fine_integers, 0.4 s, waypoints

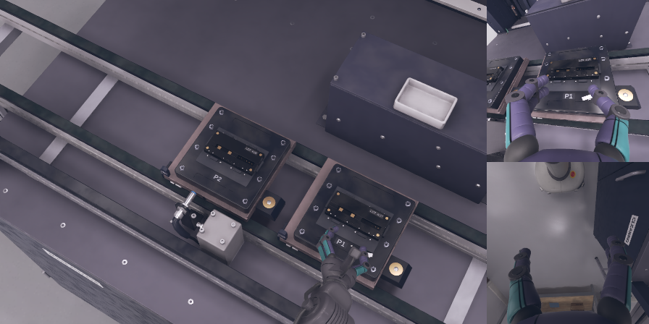R 272 48 1032, 0 0 -100, 0 100 0, 83, tips 0 -50 96, 8 49 97, -8 49 97. L 308 582 998, -20 86 -46, 95 6 -30, 45, tips 0 29 96, 8 -27 97, -8 -27 97. Camera 394 221 1976, -28 37 -89, 86 52 -6
27152,4792,103180,-19,31409,0,8320,0,-4983,9610,760,4899,9687,-760,4899,9687,30783,58162,99768,-15740,-14032,-6153,4490,0,2945,9614,760,-2675,9685,-760,-2675,9685

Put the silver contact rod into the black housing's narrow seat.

27120,4779,103189,-16,31407,-6,8320,0,-4982,9610,760,4898,9687,-760,4898,9687,34432,57915,99045,-12758,-15206,-6747,4469,0,2812,9571,760,-2742,9698,-760,-2742,9698
